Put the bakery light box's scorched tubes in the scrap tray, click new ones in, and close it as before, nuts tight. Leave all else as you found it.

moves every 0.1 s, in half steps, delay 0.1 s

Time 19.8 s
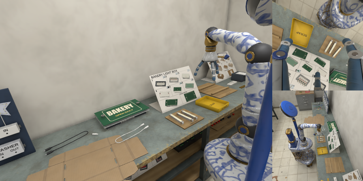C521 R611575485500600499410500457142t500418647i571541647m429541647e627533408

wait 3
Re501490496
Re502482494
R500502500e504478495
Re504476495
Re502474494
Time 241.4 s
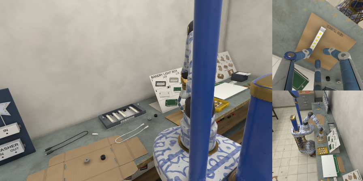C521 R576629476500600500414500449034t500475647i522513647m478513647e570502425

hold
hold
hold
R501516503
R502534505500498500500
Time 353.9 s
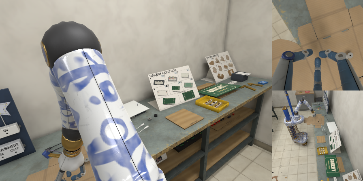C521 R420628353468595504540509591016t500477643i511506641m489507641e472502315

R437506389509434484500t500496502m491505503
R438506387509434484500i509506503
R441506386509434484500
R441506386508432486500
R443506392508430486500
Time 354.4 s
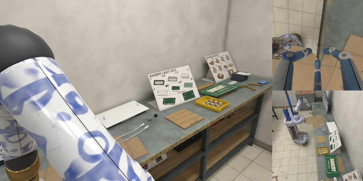C521 R403630322484599497478499598037t500473646i523513646m477513647e457503299

R447506401509430487500
R456504413508428486500
R466502429508432486500
R480502462505458491500
R493502487
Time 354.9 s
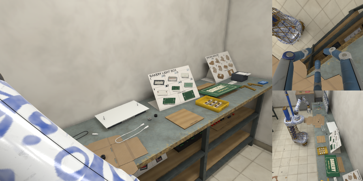C521 R391631297499600499422499563038t500473647i523514646m477514647e446508288

hold
hold
hold
hold
R502498501
hold
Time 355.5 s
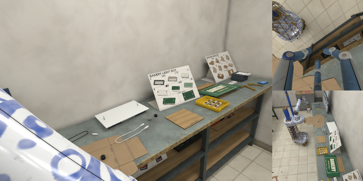C521 R390631295500600500418500558038t500473647i523514646m477514647e445509287

hold
hold
B501496500
B502486500
B504473500
B506460500
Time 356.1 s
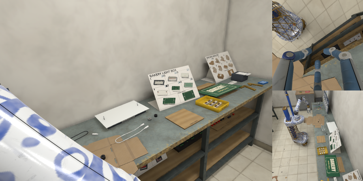C521 R392631297500600500418500558038t500473647i523514646m477514647e448509289

B508450500
B508444499
B508443499
B508445500
R500500500 B508451500
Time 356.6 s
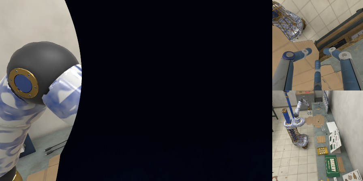C521 R413631315500600500419500558038t500473647i523514646m477514647e469509306

B506462500
B504475500
B502488500
B504493500
B511490500
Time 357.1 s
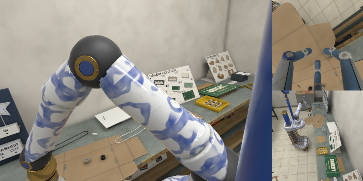C521 R427631326500600500419500558038t500473647i523514646m477514647e482509318

B518482500
B525475499
B531469500
B536464500
B540461500
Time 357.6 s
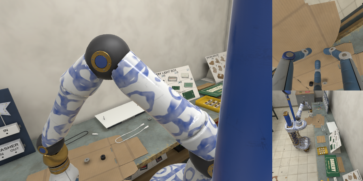C521 R431631342500600500419500558038t500473647i523514646m477514647e486509333

B542458500
B543457500
B543458500
B540460500
B536463500
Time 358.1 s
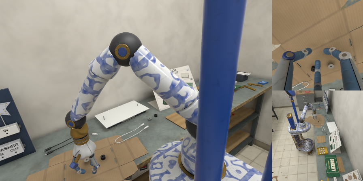C521 R438631373500600500419500558038t500473647i523514646m477514647e494509365

B532468500
B526474500
B519481500
B511489500
hold
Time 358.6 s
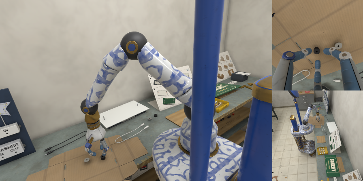C521 R444631395500600500419500558038t500473647i523514646m477514647e499509386

hold
hold
hold
hold
hold
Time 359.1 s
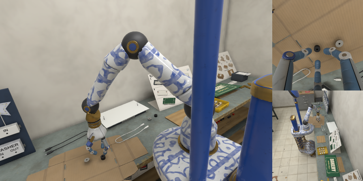C521 R444631396500600500419500558038t500473647i523514646m477514647e500509388

hold
hold
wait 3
R501516503
R503532504
R501538503
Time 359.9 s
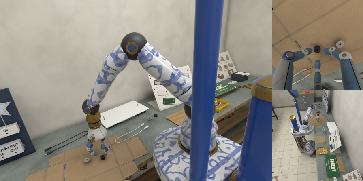C521 R444634396500600500419500558038t500473647i523514646m477514647e499509388

R500534500
R500526500
R500520500
R502512501
hold
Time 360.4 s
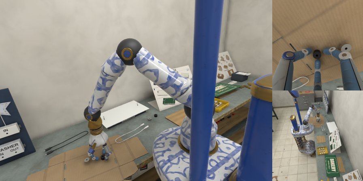C521 R444641397500600500419500558038t500473647i523514646m477514647e494514389

hold
hold
Rt500505500i497498500m504497500
hold
Rt500505500i497498500m505497500
Rt500505500i497498500m505498500
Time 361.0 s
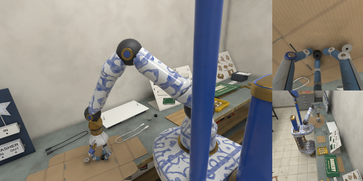C521 R444642397500600500419500558032t500476647i521513646m479512647e494514389

Rt500505500i497498500m505498500
Rt500505500i497498500m505497500
Rt500505500i496498500m505497500
Rt500503500i496498500m502498500
Rt500502499i498498499m504498498
Rt500505497i494496496m508495495
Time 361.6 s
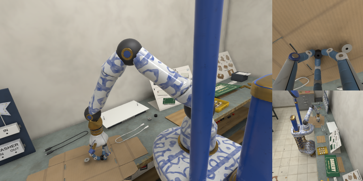C521 R444641397500600500419500558020t500483647i517510647m485509648e494514389

Rt500508496i491495495m511494494
Rm509494495
R499488502500502500500t500507497
R500466509500504500500
R499450527500508500500t500505497i493496497m507496496
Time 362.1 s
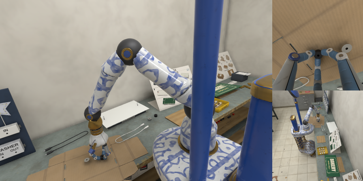C521 R444641397500600500419500559018t500484646i517510646m487508646e495514389

R494446554500512500500
R489450580500516500500
R484456601500518500500t500506498i492496497
R483462611500518500500
R482468618500518500500
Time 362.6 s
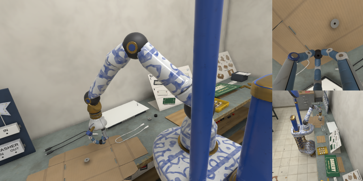C521 R442627414500600500427500568018t500484646i517509646m487508646e500510395

R480474621500520500500i491496496m508495496
R480478621500520500500i492497497m506496497
R479482620502520501500i491496496m507495496
R479486620502522501500t500507497m509494496
R479490618502522501500t500508496i489494495m510494495
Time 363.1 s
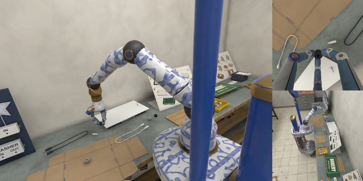C521 R437621443500600499439501579018t500484646i517510646m487508646e497518409

R478494613502522501500
R479498598502524501500
R483500582502524501500
R489500555502520501500
R494502524
